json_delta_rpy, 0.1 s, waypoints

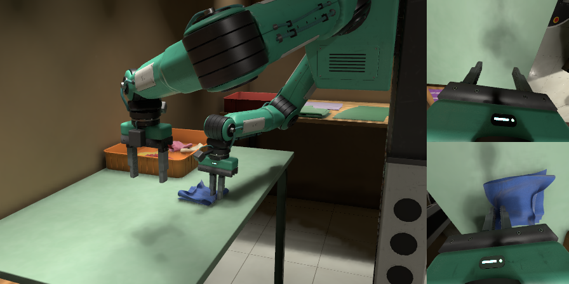R 400 97 14, 5 1 -100, 99 -10 5, 13. L 452 397 171, 0 0 -100, -100 9 0, 70. Base. Camera -26 1189 489, 36 -90 -26, -93 -37 -1

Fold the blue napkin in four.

{"right": {"position": {"x": 5.1, "y": -1.0, "z": -2.2}, "rotation": {"roll": -0.2, "pitch": 0.1, "yaw": -0.1}, "grip": 0.06}, "left": {"position": {"x": -0.3, "y": 0.7, "z": -0.1}}, "base": {"forward": 0.4, "left": -0.1, "turn_left": 0.0}}
